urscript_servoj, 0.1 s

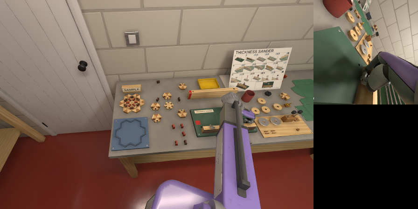R joints 2 76 128 -52 -82 71, 632 -169 42, -31 -28 -91, 36 -92 16, 0, tips 14 37 120, 17 62 122, 7 32 76, -9 29 70, -16 30 60. Torso joints 699. Base. Camera 26 197 831, 57 20 -80, 33 -94 0
servoj([0.0271, 1.3260, 0.128, -0.9026, -1.4245, 1.2474])
rq_move(255)
set_thumb([0.014, 0.037, 0.120])
set_index([0.017, 0.062, 0.122])
set_middle([0.007, 0.032, 0.076])
set_ring([-0.009, 0.029, 0.070])
set_little([-0.016, 0.030, 0.060])
set_torso([0.699])
set_base([0.000, 0.000, 0.0000])

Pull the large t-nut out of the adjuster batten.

servoj([0.1482, 1.3998, 0.158, -0.5176, -1.5067, 0.9135])
set_thumb([0.020, 0.064, 0.105])
set_index([0.022, 0.028, 0.108])
set_middle([0.007, 0.031, 0.073])
set_ring([-0.009, 0.028, 0.067])
set_little([-0.016, 0.030, 0.058])
set_base([0.000, 0.000, -0.0002])
